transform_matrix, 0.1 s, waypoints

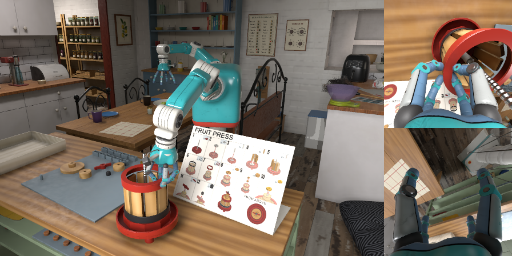R 393 -280 319, 0 0 -100, 0 100 0, 126, tips 0 -73 123, 72 0 123, 0 72 123, -72 0 123. L 111 833 191, 15 -6 -99, 90 42 11, 22, tips 0 16 122, 18 0 122, 0 -19 123, -10 0 124. Base. Camera -121 1615 632, 16 -94 -31, -99 -17 0
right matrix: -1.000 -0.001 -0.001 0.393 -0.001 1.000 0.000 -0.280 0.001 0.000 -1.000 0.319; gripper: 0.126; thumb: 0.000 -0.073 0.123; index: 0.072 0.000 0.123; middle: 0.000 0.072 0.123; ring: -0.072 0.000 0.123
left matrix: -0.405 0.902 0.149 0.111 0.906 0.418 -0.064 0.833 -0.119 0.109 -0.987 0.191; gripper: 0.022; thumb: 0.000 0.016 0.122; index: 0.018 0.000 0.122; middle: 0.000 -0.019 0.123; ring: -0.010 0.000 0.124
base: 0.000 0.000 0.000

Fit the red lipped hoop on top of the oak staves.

right matrix: -1.000 -0.001 -0.001 0.394 -0.001 1.000 0.000 -0.281 0.001 0.000 -1.000 0.318
left matrix: -0.405 0.901 0.154 0.112 0.906 0.419 -0.065 0.832 -0.123 0.113 -0.986 0.183; gripper: 0.007; thumb: 0.000 0.010 0.119; index: 0.002 -0.004 0.114; middle: 0.000 0.000 0.113; ring: 0.007 -0.004 0.114
